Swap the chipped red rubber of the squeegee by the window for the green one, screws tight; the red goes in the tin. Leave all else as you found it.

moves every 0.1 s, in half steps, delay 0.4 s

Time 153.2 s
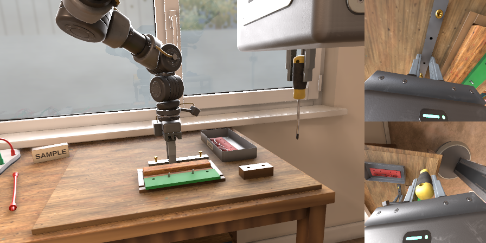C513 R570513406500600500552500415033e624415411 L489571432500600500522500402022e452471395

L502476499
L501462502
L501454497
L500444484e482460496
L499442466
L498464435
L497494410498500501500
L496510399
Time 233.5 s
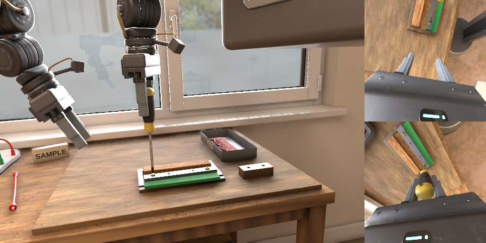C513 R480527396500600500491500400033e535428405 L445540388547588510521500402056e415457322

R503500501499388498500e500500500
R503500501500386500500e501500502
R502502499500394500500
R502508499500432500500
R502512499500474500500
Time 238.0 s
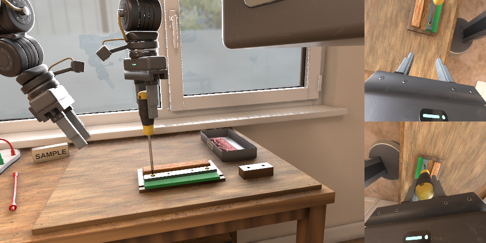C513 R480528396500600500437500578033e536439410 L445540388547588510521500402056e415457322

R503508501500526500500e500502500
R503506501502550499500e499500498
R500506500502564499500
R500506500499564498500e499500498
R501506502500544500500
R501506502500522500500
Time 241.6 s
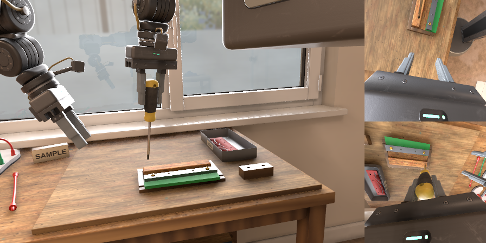C513 R480523405487599505417491444033e542423413 L445540388547588510521500402056e415457322

R503504537507466512500
R502504540505466513500
R501504543505466513500
R501504543505466513500e539520536
R501502543507466512500e538522534
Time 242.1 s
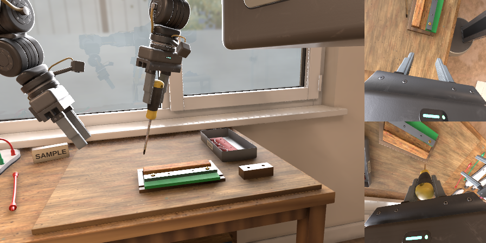C513 R481523414475597505437487423033e550422420 L445540388547588510521500402056e415457322

R500502544508466514500e540528535
R498504545508466514500e537534532
R498506545506464515500
R499506547505466513500e529528523
R497504548507466512500e525534520
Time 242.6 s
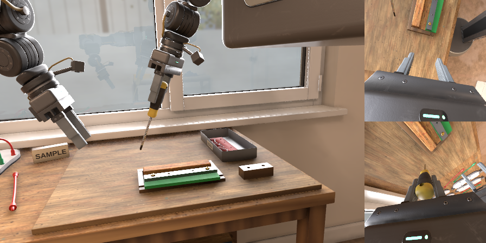C513 R481524426462593500468487406033e560426428 L445540388547588510521500402056e415457322

R495504549507466512500
R495504549508466514500
R494504550506466515500e510534510
R494508550505466513500e504540507
R494512550507468512500
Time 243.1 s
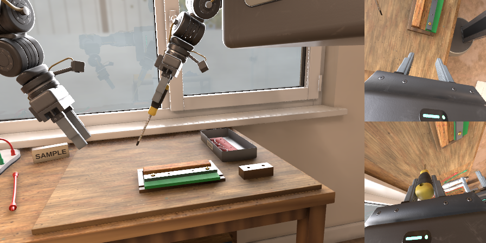C513 R480526438453588491501491400033e568434435 L445540388547588510521500402056e415457322

R494528542507472512500
R495544532505478509500
R498552517503488505500e485556494
R498548505e489548497
R501530502
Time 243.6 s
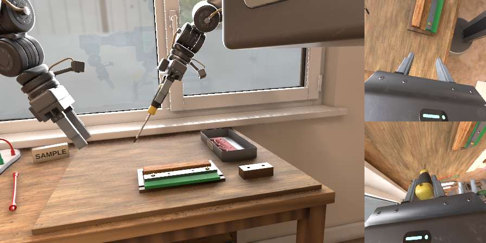C513 R479528450448583482528497404033e570443437 L445540388547588510521500402056e415457322

R502510499
R500496500500500500500
hold
hold
R502508499500500500506
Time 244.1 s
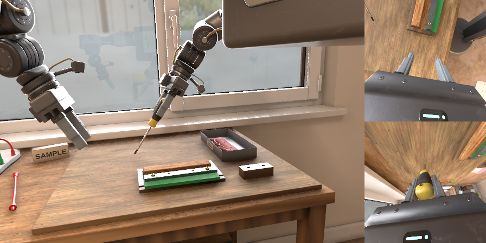C513 R478539454446581478538501408033e566455436 L445540388547588510521500402056e415458322

R503516498
R508522502
R513522507498500501500
R521526509
R526530510499500498500
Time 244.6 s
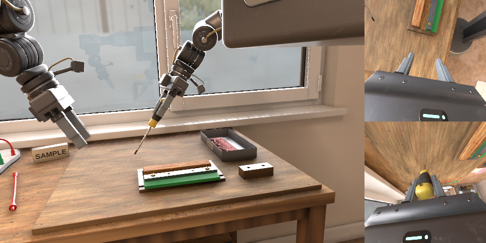C513 R479540454446582478538501408033e566455436 L445540388547588510521500402056e415457322

R529530511
R527530512
R526534509
R524536510
R522536511
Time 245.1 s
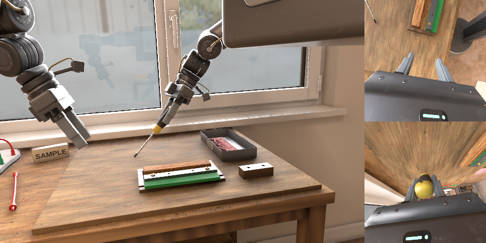C513 R483547456446581477538500408032e568459436 L445540388547588510521500402056e415457322

R521538509
R517532506
R514528504
R509524504
R506524503
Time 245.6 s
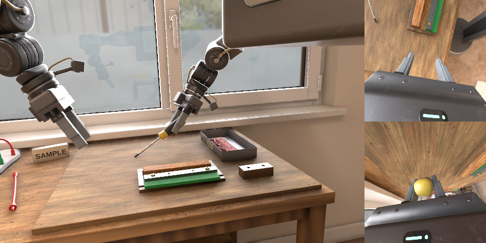C513 R490556459446581477539499408032e571465437 L445540388547588510521500402056e415457322

R505524502
R505522502502500499500
R505522502
R506522503
R506522503
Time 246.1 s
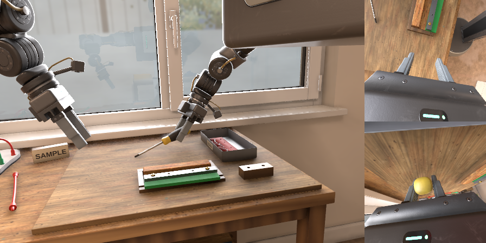C513 R492563460446581477539499408032e572471436 L445540388547588510521500402056e415457322

R506522503500500500512
R503514501
hold
hold
hold
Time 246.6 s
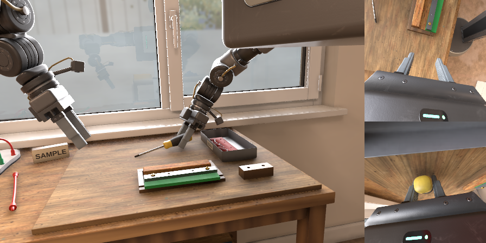C513 R494569461447582477539500408032e571476434 L445540388547588510521500402056e415457322

hold
R505482502
R511464503
R513450507
R514450504500500500526e531458522
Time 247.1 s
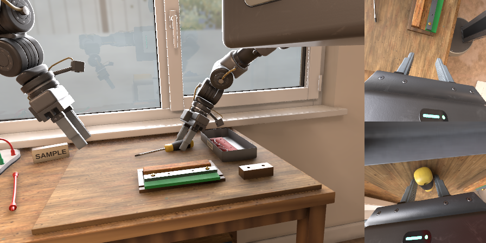C513 R494570461447582478539500408044e570478433 L445540388547588510521500402056e415457322

R515448498e536458523
R515444487
R520436470
R523426455
R525422447
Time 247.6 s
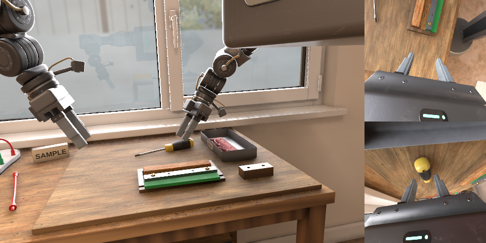C513 R497560461447582478538500408044e576470438 L445540388547588510521500402056e415457322

R526426449
R520440459
R513458470
R506478483
hold
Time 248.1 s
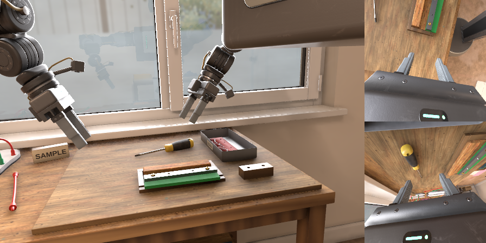C513 R502543452446582478538501408070e589454444 L445540388547588510521500402056e415457322

hold
hold
hold
R500500500
hold
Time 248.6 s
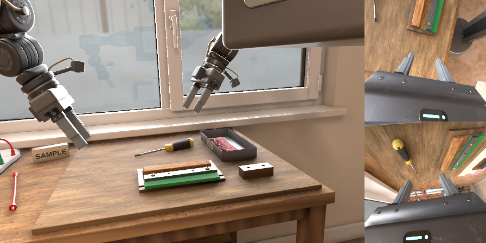C513 R505535446447582478538500408070e596447445 L445540388547588510521500402056e415457322

hold
hold
hold
hold
hold
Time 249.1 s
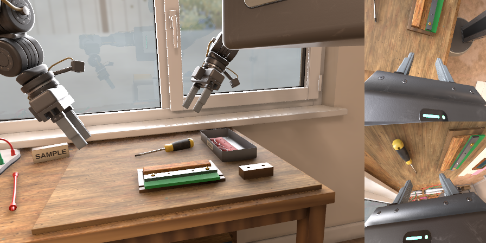C513 R505535447447582478539500408070e596447445 L445540388547588510521500402056e415457322

hold
hold
hold
hold
hold
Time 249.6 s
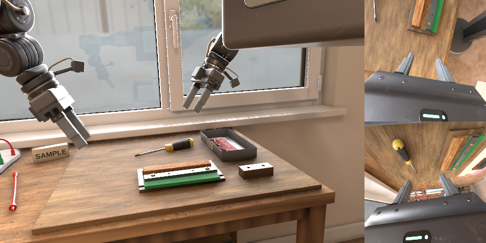C513 R505535447447582478539500408070e596447445 L445540388547588510521500402056e415457322

done
